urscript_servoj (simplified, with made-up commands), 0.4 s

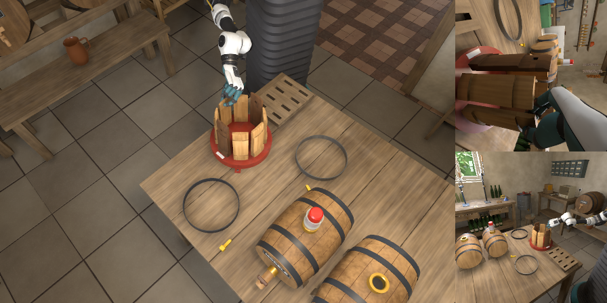R joints -1 32 96 4 -45 -22, 488 -492 947, 27 -65 -71, 93 37 2, 8, tips 14 34 124, 24 56 126, 6 58 125, -10 42 56, -22 41 51. Torso joints 454. Base. Camera 1273 -716 1909, -50 14 -85, 34 94 -5
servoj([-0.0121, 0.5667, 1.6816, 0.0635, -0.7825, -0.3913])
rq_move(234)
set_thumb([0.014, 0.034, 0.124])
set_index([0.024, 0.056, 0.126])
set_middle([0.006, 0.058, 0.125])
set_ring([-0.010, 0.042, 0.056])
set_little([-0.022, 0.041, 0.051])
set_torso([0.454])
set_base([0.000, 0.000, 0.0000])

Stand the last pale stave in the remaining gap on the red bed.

servoj([-0.0182, 0.5667, 1.6739, 0.0585, -0.7651, -0.3743])
rq_move(255)
set_thumb([0.016, 0.043, 0.121])
set_index([0.023, 0.050, 0.124])
set_middle([0.006, 0.054, 0.123])
set_little([-0.021, 0.041, 0.051])
